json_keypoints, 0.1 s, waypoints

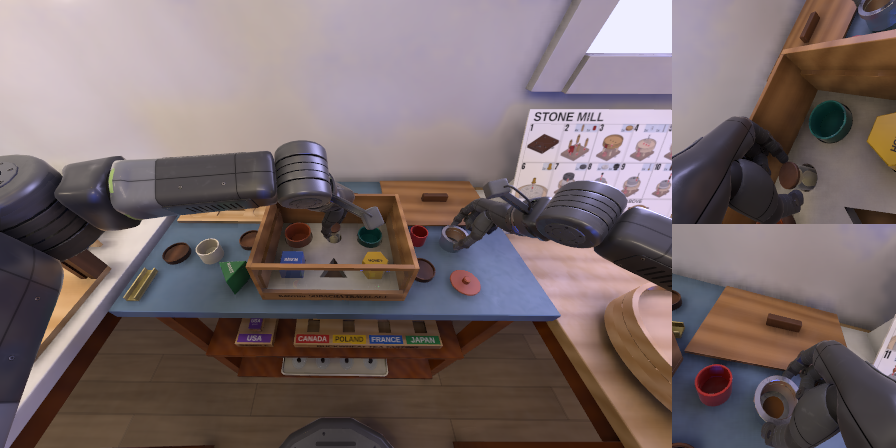R 547 -283 41, 9 33 -94, 96 -27 0, 35, tips 15 13 124, 15 82 125, 6 44 71, -10 40 63, -21 39 56. L 546 3 71, 9 15 -99, -86 52 0, 21, tips 15 -22 124, 15 -72 126, 6 -44 67, -10 -41 58, -22 -40 53. Base. Head 0 32. Camera 202 -2 431, 70 0 -72, 0 -100 0
{"right": {"points": [536.2, -323.1, 154.2, 520.7, -276.2, 41.5, 573.3, -290.7, 41.4], "thumb": [15.1, 13.2, 124.5], "index": [15.0, 82.0, 125.4], "middle": [6.1, 43.5, 71.3], "ring": [-9.9, 40.0, 63.0], "little": [-20.8, 39.1, 56.5]}, "left": {"points": [536.1, -14.7, 188.8, 528.6, 13.8, 70.7, 563.9, -7.4, 70.5], "thumb": [15.3, -21.7, 124.3], "index": [15.3, -72.1, 125.5], "middle": [6.4, -43.6, 67.0], "ring": [-9.8, -41.3, 58.4], "little": [-21.9, -40.3, 52.6]}, "base": [0.0, 0.0, 0.000], "head": [-0.002, 0.561]}

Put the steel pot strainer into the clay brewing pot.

{"right": {"points": [536.1, -323.2, 154.6, 527.8, -278.2, 41.8, 566.3, -288.8, 41.8], "thumb": [16.1, 27.8, 122.3], "index": [16.1, 66.9, 123.4], "middle": [6.1, 43.5, 69.0], "ring": [-10.0, 40.1, 60.7], "little": [-20.3, 40.1, 54.4]}, "left": {"points": [535.1, -14.4, 188.9, 528.1, 13.8, 70.6, 564.3, -7.5, 70.8], "thumb": [15.5, -21.8, 124.4], "index": [15.4, -72.4, 125.5], "middle": [6.4, -44.2, 70.3], "ring": [-9.8, -40.6, 63.0], "little": [-21.8, -39.5, 55.9]}, "base": [-0.5, 0.4, 0.000], "head": [-0.018, 0.547]}
